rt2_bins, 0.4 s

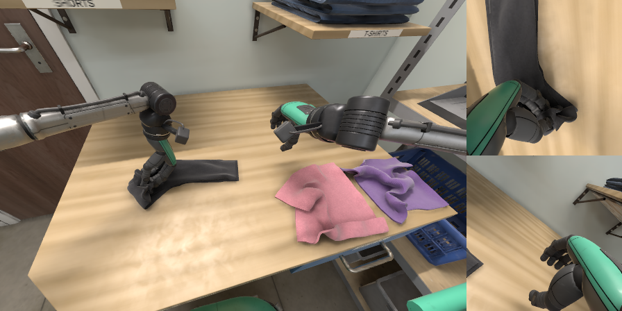R 488 -222 933, 31 1 -95, 95 3 31, 52, tips 15 13 124, 21 80 125, 4 80 125, -13 80 122, -28 83 110. L 471 135 836, -43 70 -58, -30 49 82, 1, tips 18 -42 122, 23 -58 125, 4 -58 125, -13 -53 122, -28 -54 109. Base. Head -12 36. Camera 169 -18 1233, 66 -17 -73, -20 -98 4

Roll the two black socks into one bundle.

0 128 128 128 128 128 128 118 128 128 128 128 128 128 128 128 128 128 128 128 128 128 128 131 122 128 139 136 124 255 128 128 128 128 128 128 128 128 128 128 128 128 128 128 128 128 128 128 128 128
